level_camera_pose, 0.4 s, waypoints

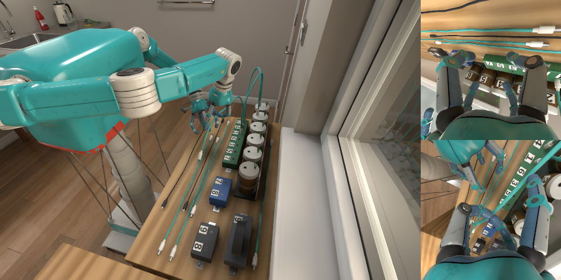R 11 443 650, -13 98 16, 79 20 -58, 0, tips 0 -7 112, 76 0 122, 0 7 112, -75 0 122. L -36 551 710, 27 81 -51, -24 57 78, 72, tips 0 42 123, 42 0 123, 0 -42 123, -43 0 123. Base. Camera 672, -2 66 75, 100 4 0
R503611412487598516579520442000t500500500i500500500m500500500r500500500 L491638428527581449476557578072t500500500i500500500m500500500r500500500 B500500500

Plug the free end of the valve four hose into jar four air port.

R503611412486598516579520442000t500508494m500488491r499500500 L469633405524567430482574565071
